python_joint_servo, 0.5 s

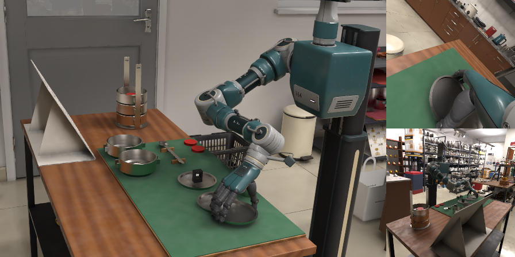R joints 63 -1 -91 95 25 -86 82, 451 226 30, 3 1 -100, 97 25 3, 96, tips 15 -18 120, 21 113 120, 4 115 121, -13 111 119, -29 106 101. Torso joints 654. Base. Camera 1129 1318 737, -41 -85 -34, -91 41 5
arm.servo_j([1.097, -0.024, -1.583, 1.657, 0.430, -1.504, 1.429])
arm.gripper.move(0.096)
arm.move_thumb(0.015, -0.018, 0.120)
arm.move_index(0.021, 0.113, 0.120)
arm.move_middle(0.004, 0.115, 0.121)
arm.move_ring(-0.013, 0.111, 0.119)
arm.move_little(-0.029, 0.106, 0.101)
torso.move(0.654)
base.move(0.000, 0.000, 0.000)

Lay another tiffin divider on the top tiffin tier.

arm.servo_j([1.097, -0.025, -1.591, 1.650, 0.429, -1.497, 1.431])
arm.move_thumb(0.015, -0.022, 0.117)
arm.move_index(0.022, 0.116, 0.117)
arm.move_middle(0.004, 0.117, 0.118)
arm.move_ring(-0.013, 0.114, 0.118)
arm.move_little(-0.029, 0.109, 0.099)
